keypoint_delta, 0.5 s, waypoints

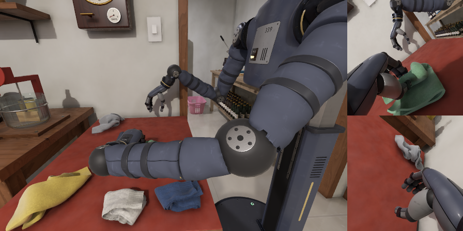R -103 268 822, 0 100 0, -100 0 7, 44, tips 15 17 125, 21 76 126, 4 76 126, -13 77 122, -28 78 109. L -131 321 521, 8 79 61, -10 61 -78, 3, tips 17 -42 121, 21 -62 126, 4 -59 125, -13 -55 122, -27 -57 110. Base. Camera 1161, -1 35 94, 100 3 0

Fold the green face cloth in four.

R500500500504500500495500500t500500500i500500500m500500500r500500500l500500500 L501495506498512485502487516t498519503i500494499m500491500r500488499l501489500
